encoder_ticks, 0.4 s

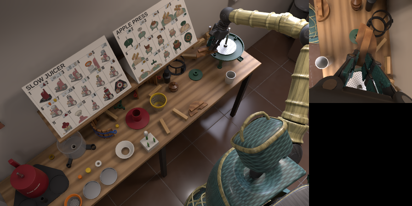R joints 141 40 18 88 -30 -59 -71, 808 -404 962, 6 27 -96, 97 -22 0, 19. Torso joints 523. Base. Camera -47 446 2323, 45 -22 -87, -52 -85 -5
3650,2500,2254,3045,1702,1378,1235,19,523,0,0,2048

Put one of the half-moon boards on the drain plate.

3583,2486,2287,2847,1740,1266,1165,7,523,0,0,2048
